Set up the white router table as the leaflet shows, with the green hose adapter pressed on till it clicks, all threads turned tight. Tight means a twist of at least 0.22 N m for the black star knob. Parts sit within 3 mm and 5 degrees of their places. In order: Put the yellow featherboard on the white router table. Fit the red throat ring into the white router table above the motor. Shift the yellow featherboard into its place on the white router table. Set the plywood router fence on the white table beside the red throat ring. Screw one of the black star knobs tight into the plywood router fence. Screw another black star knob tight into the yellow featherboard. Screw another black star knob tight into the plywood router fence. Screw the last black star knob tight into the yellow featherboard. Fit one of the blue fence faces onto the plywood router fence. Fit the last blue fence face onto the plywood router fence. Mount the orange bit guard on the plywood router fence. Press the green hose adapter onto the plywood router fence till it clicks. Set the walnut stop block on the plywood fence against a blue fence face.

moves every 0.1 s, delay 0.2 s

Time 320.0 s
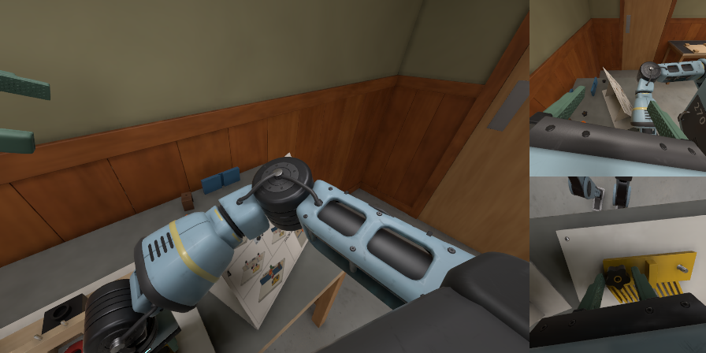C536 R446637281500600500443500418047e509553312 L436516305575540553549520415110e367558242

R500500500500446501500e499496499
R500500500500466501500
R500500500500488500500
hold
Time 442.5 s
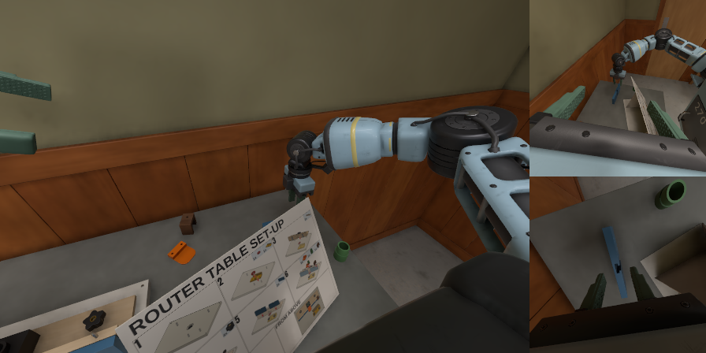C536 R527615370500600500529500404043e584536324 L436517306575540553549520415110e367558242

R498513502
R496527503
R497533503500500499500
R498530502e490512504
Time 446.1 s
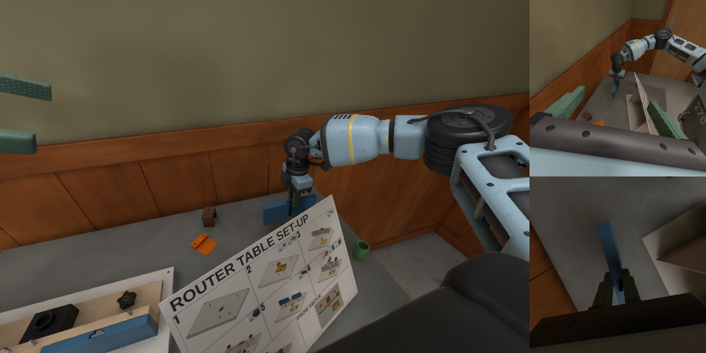C536 R526613371500600500530500404017e579535325 L436517306575540553549520415110e365558240

B493533534
B493532532
B494529529
B495525525
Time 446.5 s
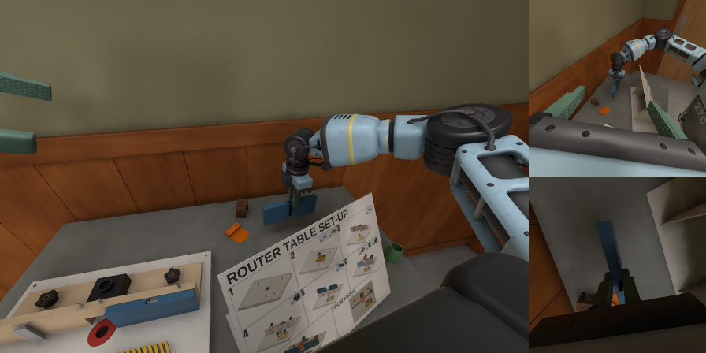C536 R526613371501600500530500404017e580535325 L436517306575539553549520415110e366558240

B496519520
B498513514
B499508507
B500504503
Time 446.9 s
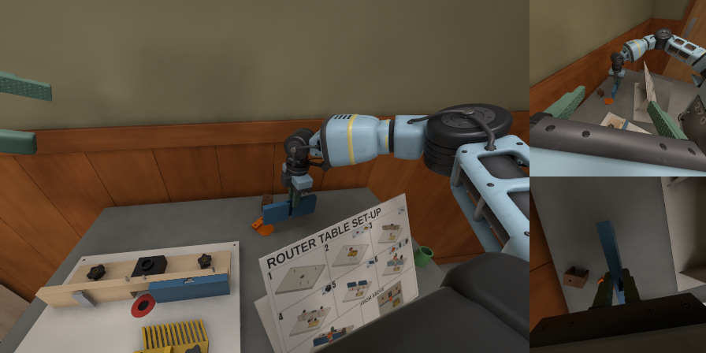C536 R527613371501600500529500404017e582535325 L436517306575539553549520415110e367558242

B502506507
B504512516
B505520524
B506526531
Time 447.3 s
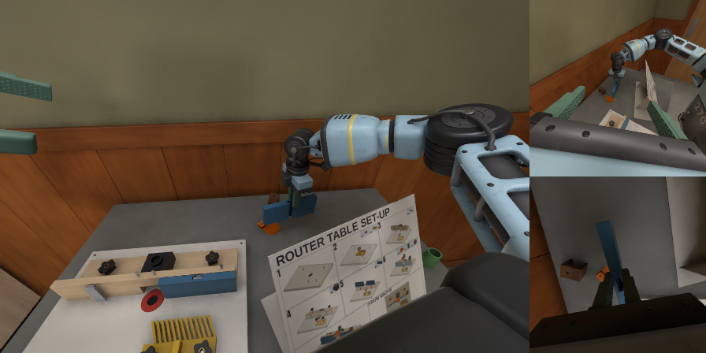C536 R526613371500600500529500404017e580535325 L436517306575540553549520415110e365558241

B507531536
B508533539
B508533540
B508532538
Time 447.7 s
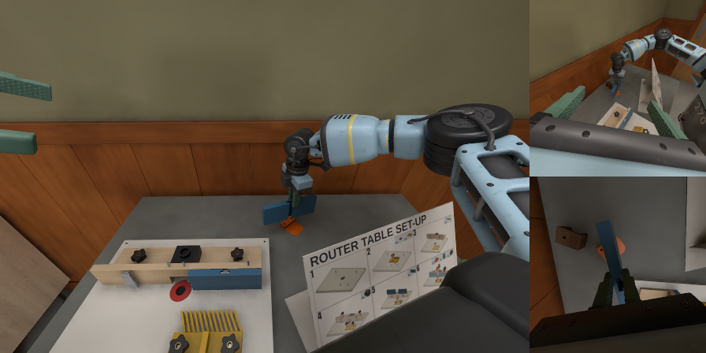C536 R526613371500600500530500404017e579535326 L436517306575540553549520415110e365558240

B507529535
B506525530
B505519523
B503512515
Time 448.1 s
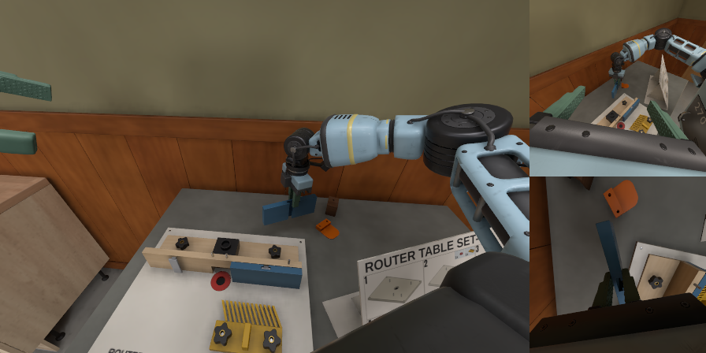C536 R526613371501600500529500404017e581535325 L436517306575539553549520415110e366558241

hold
hold
hold
hold
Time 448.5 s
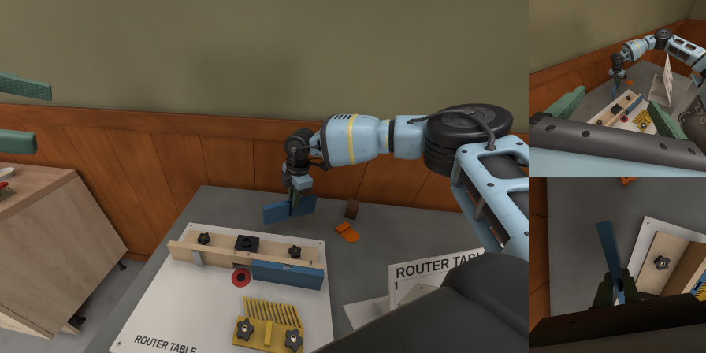C536 R526613371501600500529500404017e583535325 L436517306575539553549520415110e368558242

hold
hold
hold
hold
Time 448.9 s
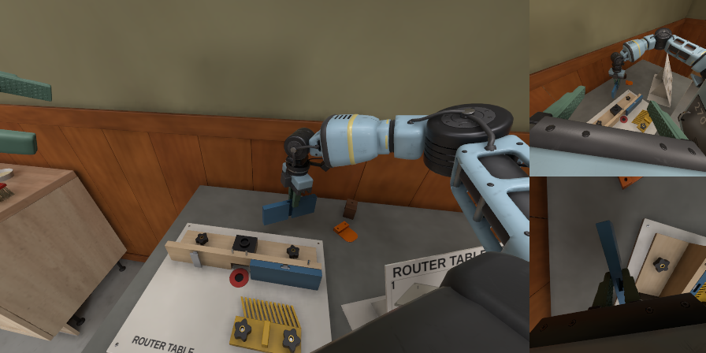C536 R526613371500600500530500404017e583535325 L436517306575540553549520415110e367558242

hold
hold
R498485497501497500500
R495472493504493500500
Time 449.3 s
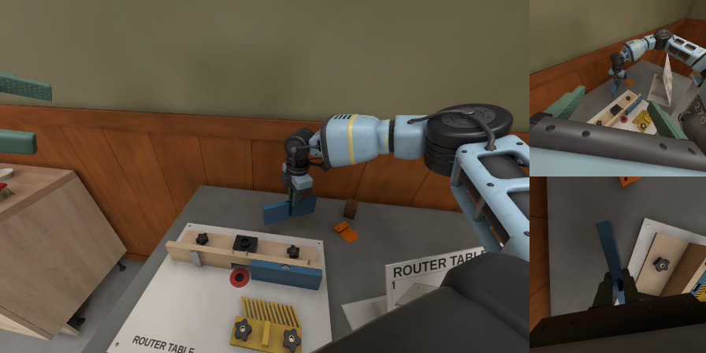C536 R526613371500600500530500404017e582535325 L436517306575540553549520415110e367558242

R488468484509484501500
R480472474513474502500
R476475469515469502500
R475479469515469501500
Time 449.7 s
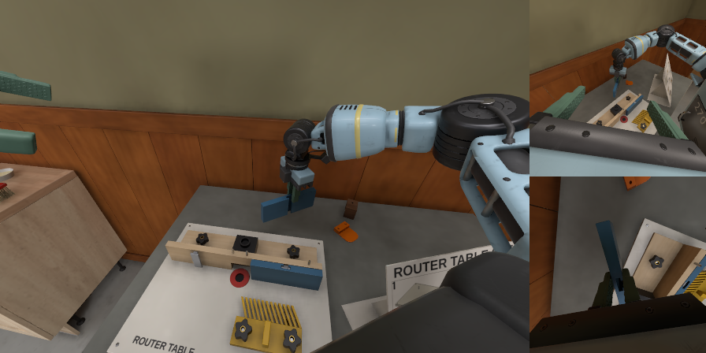C536 R522602366499599510546509412017e587528322 L436517306575540553549520415110e367558242

R474484470513467500500e501487495
R473487471510466498500e495488498
R472492473507466496500e489492501
R472497475505466494500e483495504
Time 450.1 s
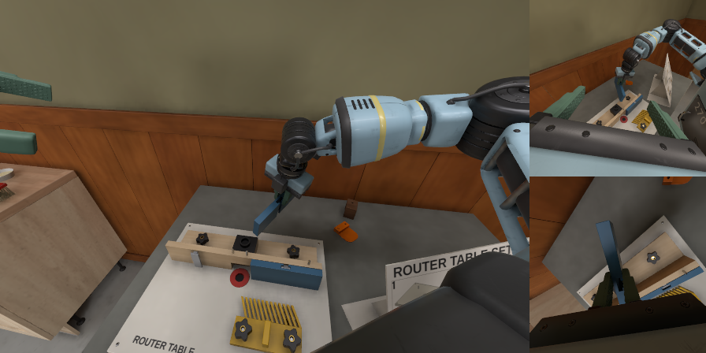C536 R510593353488595528582525449017e588522320 L436517306575539553549520415110e367558242

R470498478505466493500e478495505
R469501480505466493500e474496506
R466499484505466493500e472495505
R464500487505466493500e469498505
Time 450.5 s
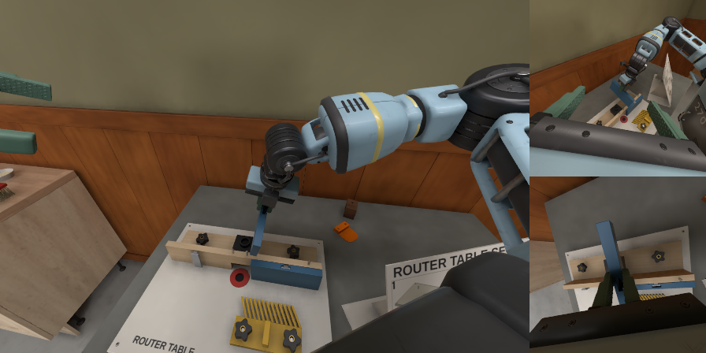C536 R497592343483594528598518499017e579520322 L436517306575540553549520415110e367558242

R461501490505466494500e466500505
R460502492504466493500e464502504
R458505494501466491500e459507504
R457506495499466490500
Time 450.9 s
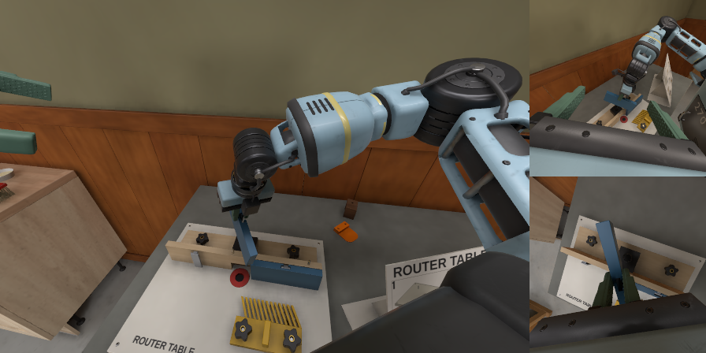C536 R481592338479595525587506549017e563520324 L436517306575540553549520415110e367558242

R457513495496467488500
R457513496494468487500
R459513497493470487500
R464513498494474488500
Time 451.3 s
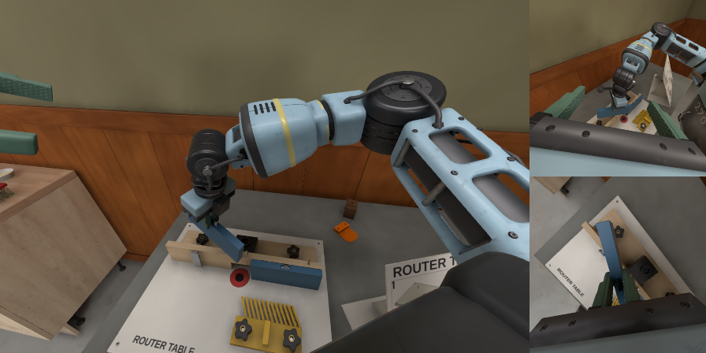C536 R462597336486598511552498586017e540528324 L436517306575540553549520415110e367558242

R475515498496482492500
R488515499499491497500
R497509501
hold
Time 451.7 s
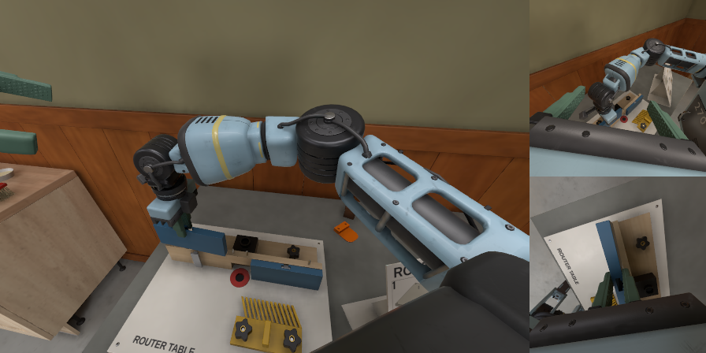C536 R449603335500600499521501598017e522536320 L436517306575540553549520415110e368558242

R501500501500500500500
hold
hold
R500501499
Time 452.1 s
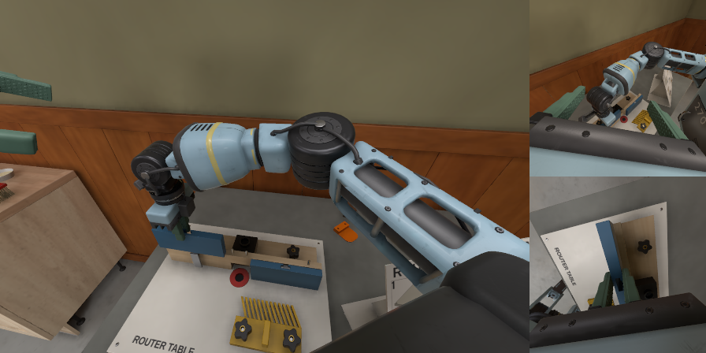C536 R448605335500600499519500598017e522537320 L436517306575540553549520415110e367558242

R500504498
R500505499500500499500
R500504500
R500504500
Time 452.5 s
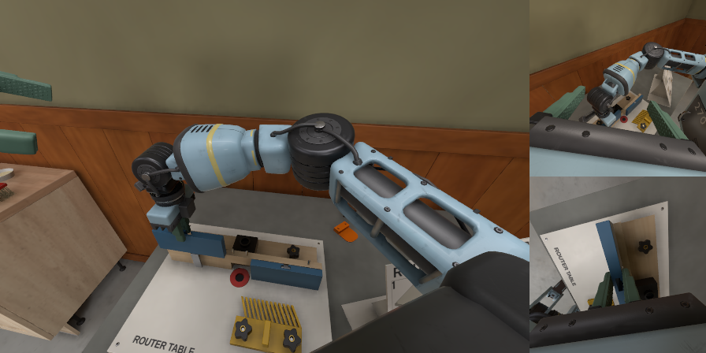C536 R448607335500600500519500598017e521538320 L436517306575540553549520415110e367558242

R500504500
hold
hold
hold
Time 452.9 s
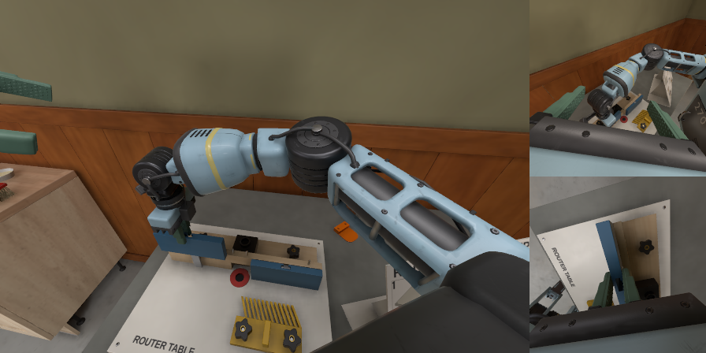C536 R448608335501600500519500598017e521539320 L436517306575540553549520415110e367558242

hold
R500500500
R500502499
R500503499
R500504500
R501504500
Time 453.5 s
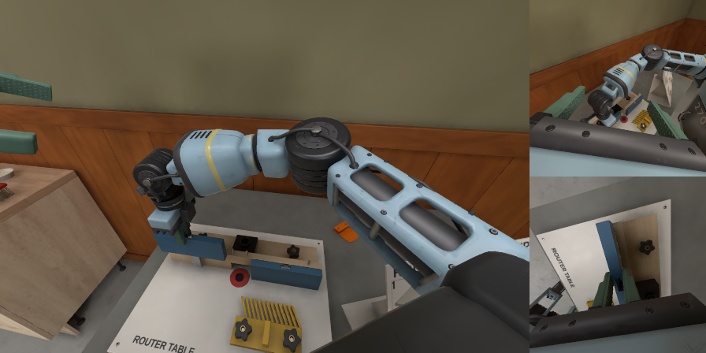C536 R448609335501600500519500598017e521539320 L436517306575540553549520415110e367558242

R501504500
R500504500
R500503500
hold
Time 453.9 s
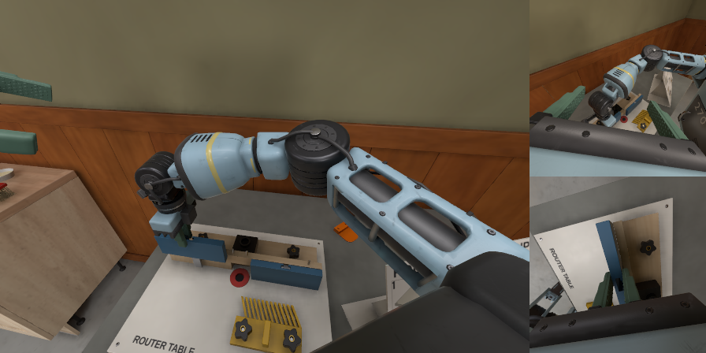C536 R448611335501600499519500598017e521540320 L436517306575540553549520415110e367558242

hold
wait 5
R500507500
R500515500
R500520500
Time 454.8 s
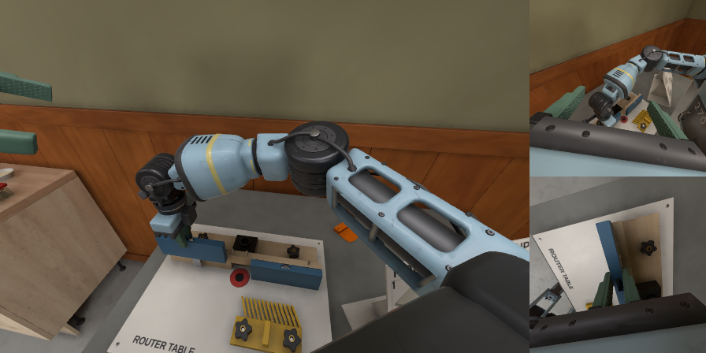C536 R449613335501600500519500598017e521541320 L436517306575540553549520415110e367558242

R500519500500500501500
R500516500
R501513500
R500507500
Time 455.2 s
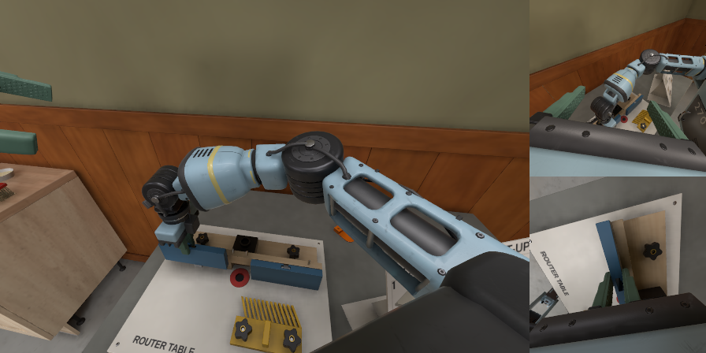C536 R449621335500600500519500598017e521546320 L436517306575540553549520415110e367558242

hold
hold
hold
R500500500500500500510
R500500500500500500508
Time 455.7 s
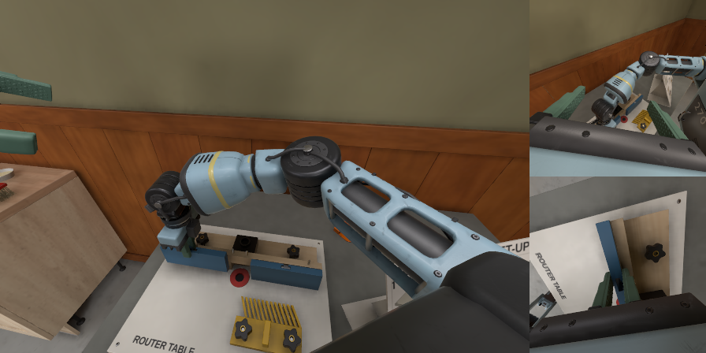C536 R449623335500600500519500598017e520547320 L436517306575540553549520415110e367558242

hold
hold
R500493500
R501480500
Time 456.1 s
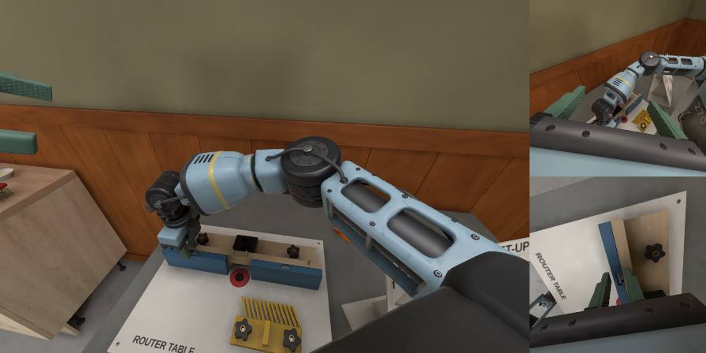C536 R449623335500600500519500598025e520547320 L436517306575540553549520415110e367558242

R501471500
R501472500
R500480500
R500491500
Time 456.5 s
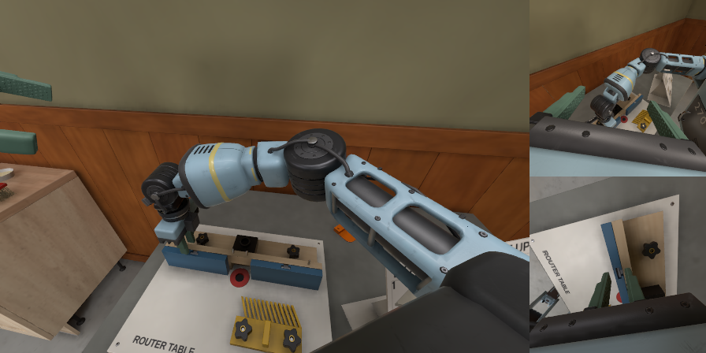C536 R449614335500600500519500598025e522541320 L436517306575540553549520415110e367558242

hold
hold
R513501505503503502500
R528503511506506505500e535486514
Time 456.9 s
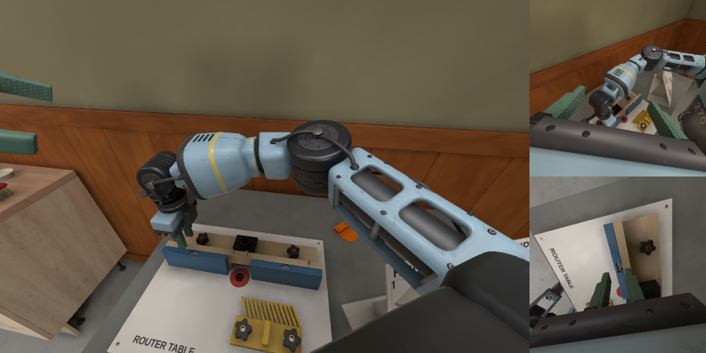C536 R449611335500600499519500598025e522540320 L436517306575540553549520415110e367558242

R542505516508508508500
R549506517509509509504
R551504518509510509500
R552505518508510507508
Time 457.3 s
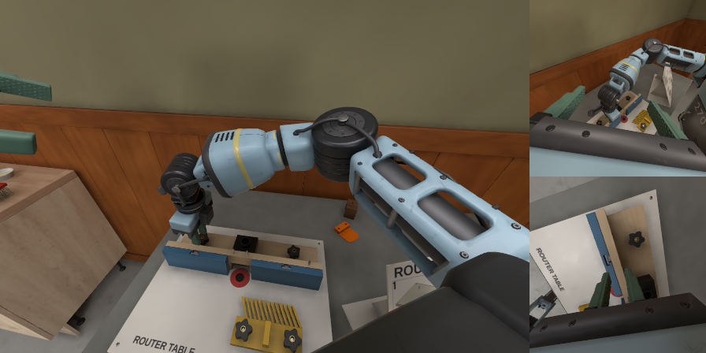C536 R462612339492599510529492595025e542534326 L436517306575539553549520415110e367558242

R553505518506510506500
R554504518505510505510
R554504518504510503500e550497494
R554504518503510501514
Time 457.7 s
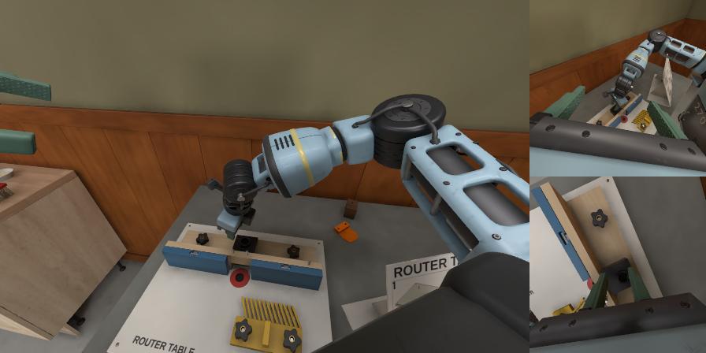C536 R486614347484596524544485588043e568532327 L436517306575539553549520415110e367558242

R554503517502511500500
R555504516501511500513
R555504518500510499500
R554504518499510498509e542513484
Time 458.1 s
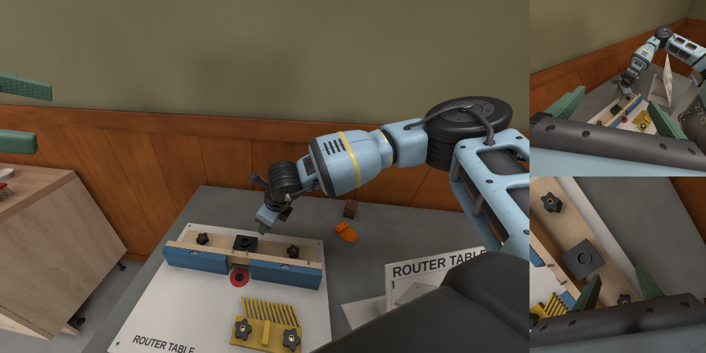C536 R510616355486594530558483579067e588533323 L436517306575539553549520415110e367558242

R556505517497511498500e538513483
R555506516495511498504e534508482
R554506516493510498500e528506483
R554508515491510498500e525513484
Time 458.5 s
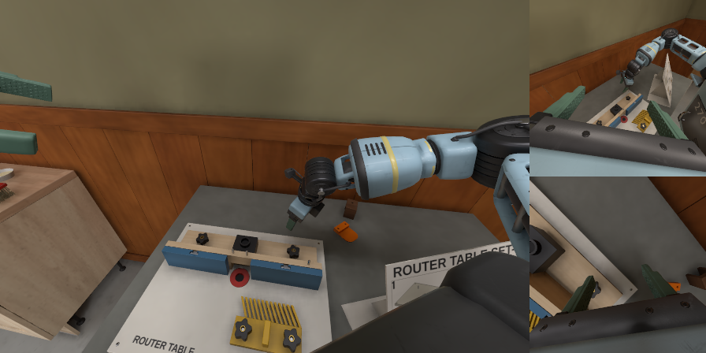C536 R535618361493595529570484570086e605538315 L436517306575540553549520415110e367558242

R554510514489510498500
R554511514488510499500
R550510513488510499500
R545511511489509499500
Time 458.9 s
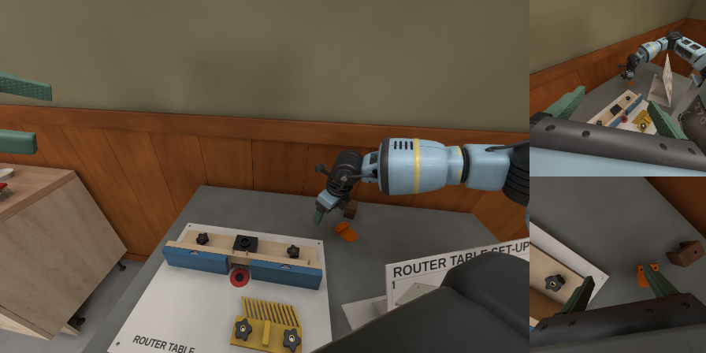C536 R559622367498599515579492560086e613543309 L436517306575539553549520415110e367558242

R529513508492505499500
R513515504496502499500
R503509501
R500503500
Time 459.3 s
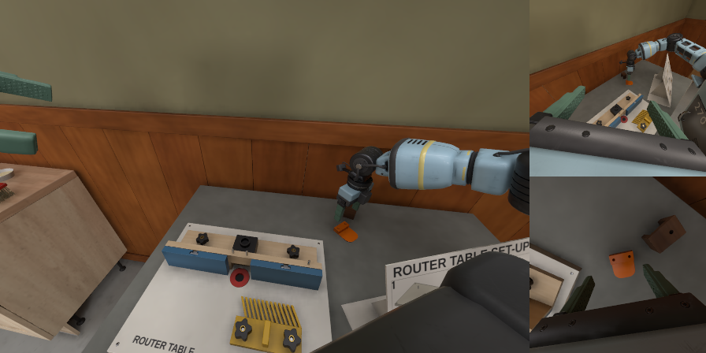C536 R575628370499600500585500552086e613546310 L436517306575540553549520415110e367558242

R500500500
hold
R500502501
R500514503500501500500
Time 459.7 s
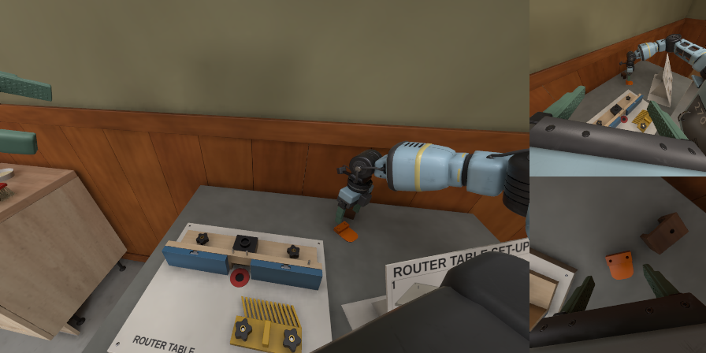C536 R576629370500600500585500552086e613546310 L436517306575540553549520415110e367558242

R499527505
R499532505
R499530504e489509508
R500526501
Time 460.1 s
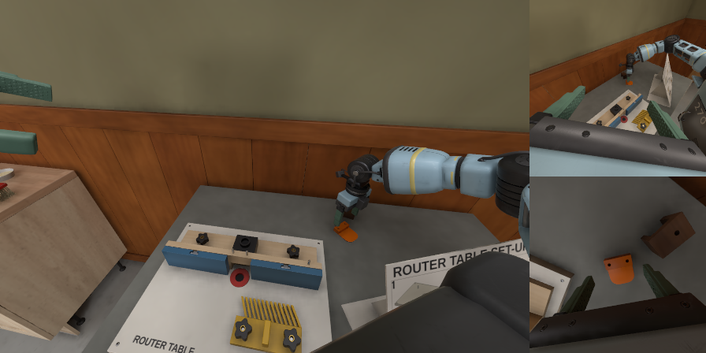C536 R576637372500600500586500551086e610550313 L436517306575540553549520415110e367558242

R500520500
R500512500
hold
hold
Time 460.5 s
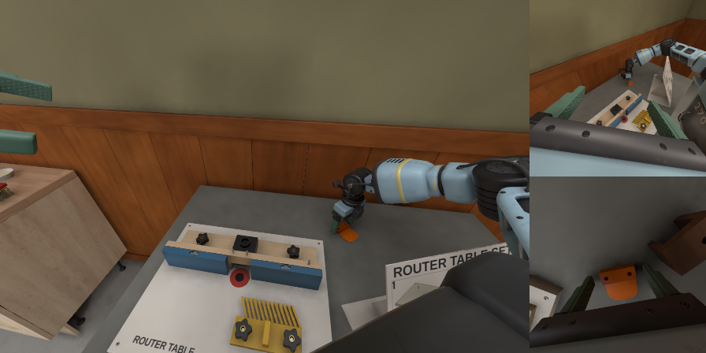C536 R576647372500600500586500551086e607553315 L436517306575540553549520415110e367558242

R500499500500500500462
hold
R500500500
hold
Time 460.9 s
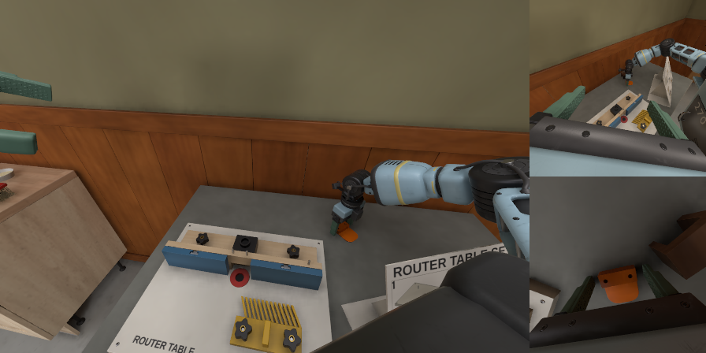C536 R576647372500600500586500551070e607553315 L436517306575540553549520415110e367558242

hold
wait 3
R498486499501500500500
R495471498502501501500
R484460494505504502500
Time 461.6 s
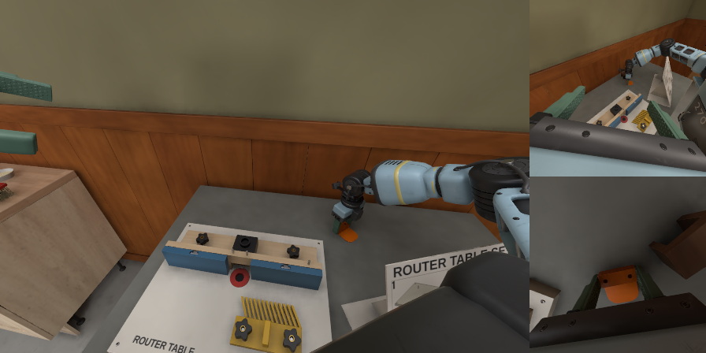C536 R576647372500600500586500551059e608552314 L436517306575540553549520415110e367558242

R474459489509506502500
R468458487511508502500
R465459486511508503500e508484492
R462461485510508503500e502485497
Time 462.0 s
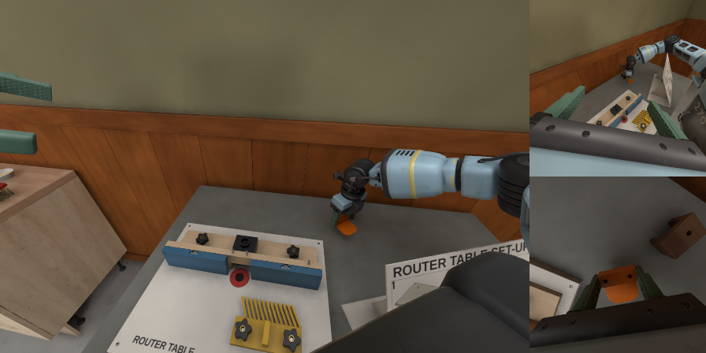C536 R567630369498599511589496545059e614545309 L436517306575539553549520415110e367558242

R461465484509509504500e497487501
R457471482507510505500
R454477480505511506500
R451486478502511506500
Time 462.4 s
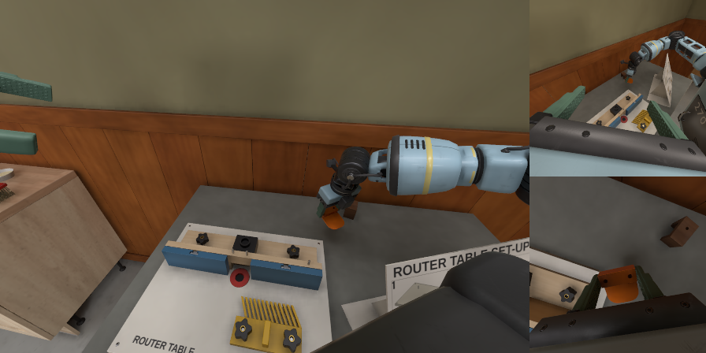C536 R550613363496596527595495532059e613539309 L436517306575540553549520415110e367558242

R449492476499510507500e471492519
R449497476497510507500e467492520
R449500476496511507500e463494520
R449502475494511505500e457496520
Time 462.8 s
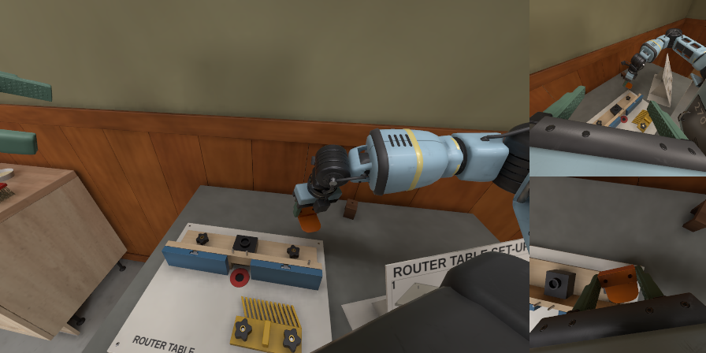C536 R528608354492595531599503517059e601536317 L436517306575540553549520415110e367558242

R450503474492511502500e451497519
R450504474489512499500e445498517
R452505474486512497500e442501514
R454505475486511495500e443503510
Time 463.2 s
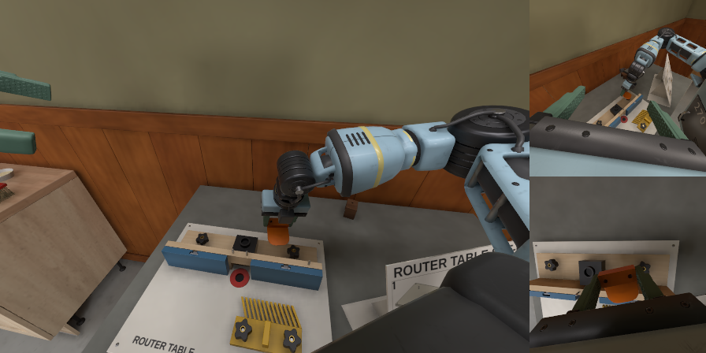C536 R505608343491597523600509499059e580534326 L436517306575540553549520415110e367558242

R460507477487510495500e449507506
R473509485491507497500
R487513492495503499500
R497509498
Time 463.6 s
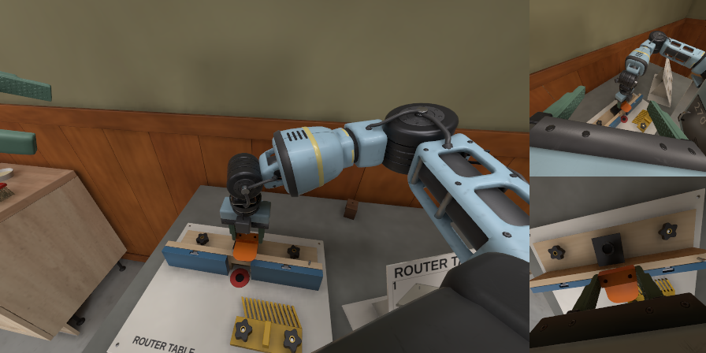C536 R486611333500600504598501481059e559537328 L437517305575540553549520415110e367558242

R500503500
hold
hold
R500502501
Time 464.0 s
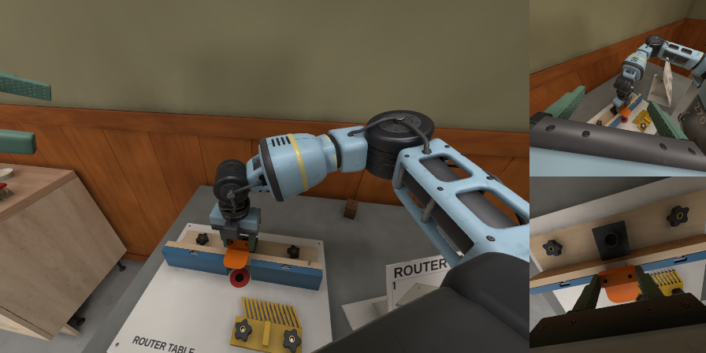C536 R484614332500600501598500480059e557538329 L436516305575540553549520415110e367558242

R499504503500500499500
R499505502
R500505501
R500505500
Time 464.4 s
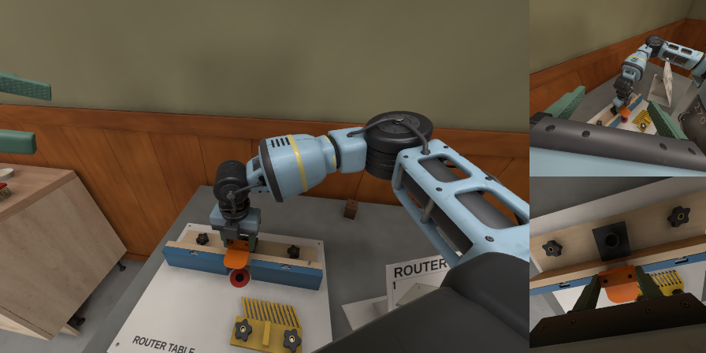C536 R484615333501600501598499480059e556539329 L436517306575540553549520415110e367558242

R500504500
hold
hold
hold
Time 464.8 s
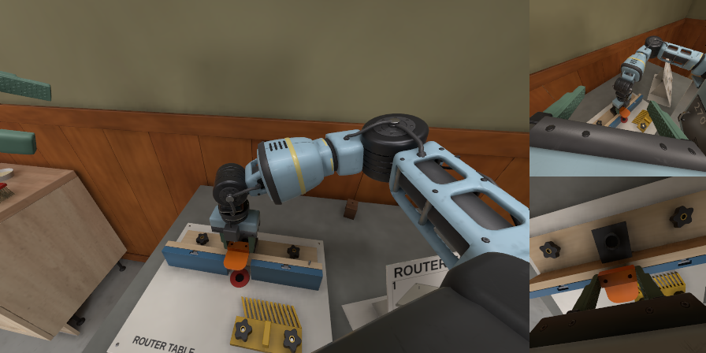C536 R484617333501600501598499480059e556540329 L436517306575540553549520415110e367558242

hold
R501501500
R501502500
R500504500
R500505500
R500505500
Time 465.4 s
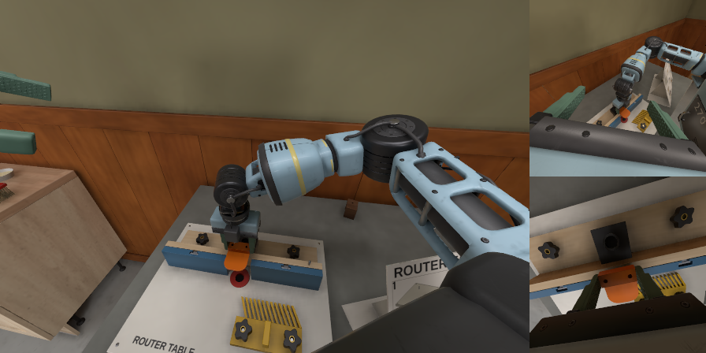C536 R484618333501600501598499480059e556541329 L436517306575540553549520415110e367558242

R500505500
R500505501
R500505500
R500505500
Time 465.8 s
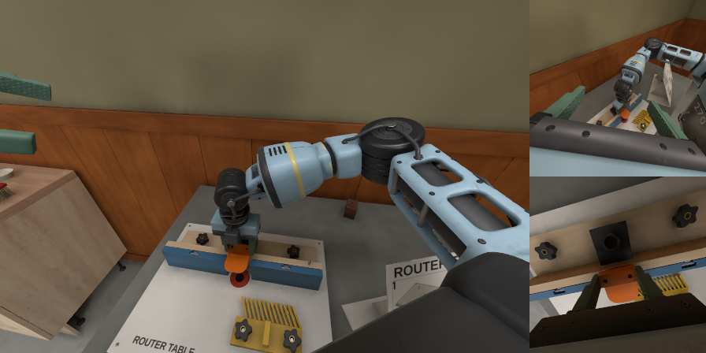C536 R484620333501600501598499480059e556542329 L436517306575540553549520415110e367558242

R500506500
R500506500
R500504500
hold
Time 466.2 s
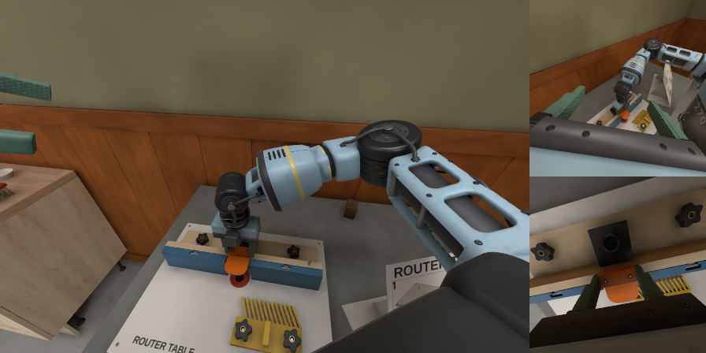C536 R484623333501600501598499480059e556543329 L436517306575540553549520415110e367558242

hold
R500501500500500500515
R500498500
R500487501
R500473501
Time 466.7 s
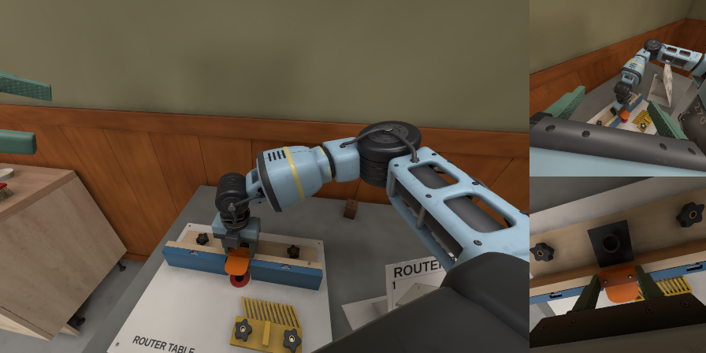C536 R484623333501600501598500480073e556543329 L436517306575540553549520415110e367558242

R501461499
R501453499
R500450500e504472495
R500449500500500499500
